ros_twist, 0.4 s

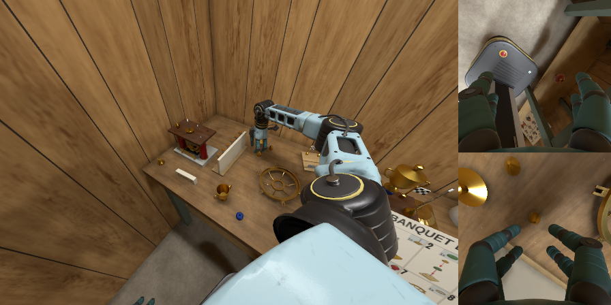R 450 -558 827, 0 0 -100, -86 50 0, 38, tips 19 -27 131, 19 27 131, -19 26 131, -19 -27 131. L 239 171 709, 11 -37 -92, 67 -65 34, 112, tips 19 66 131, 19 -66 131, -19 -66 131, -19 66 131. Base. Head -42 45. Camera 112 -56 1374, 53 -47 -71, -67 -74 0

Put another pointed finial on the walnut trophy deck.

right_twist: {linear: {x: -0.002, y: 0.000, z: -0.035}, angular: {x: -0.01, y: 0.02, z: 0.00}}
right_gripper: {position: 0.038}
right_thumb: {thumb_x: 0.000, thumb_y: 0.000, thumb_z: 0.000}
right_index: {index_x: 0.000, index_y: 0.000, index_z: 0.000}
right_middle: {middle_x: 0.000, middle_y: 0.000, middle_z: 0.000}
right_ring: {ring_x: 0.000, ring_y: 0.000, ring_z: 0.000}
left_twist: {linear: {x: 0.000, y: 0.000, z: 0.000}, angular: {x: 0.00, y: 0.00, z: 0.00}}
left_gripper: {position: 0.112}
left_thumb: {thumb_x: 0.000, thumb_y: 0.000, thumb_z: 0.000}
left_index: {index_x: 0.000, index_y: 0.000, index_z: 0.000}
left_middle: {middle_x: 0.000, middle_y: 0.000, middle_z: 0.000}
left_ring: {ring_x: 0.000, ring_y: 0.000, ring_z: 0.000}
cmd_vel: {linear: {x: 0.000, y: 0.000}, angular: {z: 0.000}}
head: {pan: 0.00, tilt: 0.00}
